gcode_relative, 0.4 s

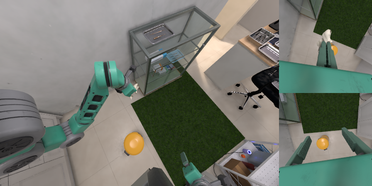R 334 -236 1089, 34 0 -94, 0 -100 -1, 98. L 334 237 1151, 34 0 -94, 0 -100 0, 2. Base. Camera 234 45 1635, 22 29 -93, 79 -61 0

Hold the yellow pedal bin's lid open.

T2 G91 G1 X0.0 Y0.0 Z0.0 A0.0 B0.0 C0.0 S0.0
M100 (base) -96.6 -22.4 0.0
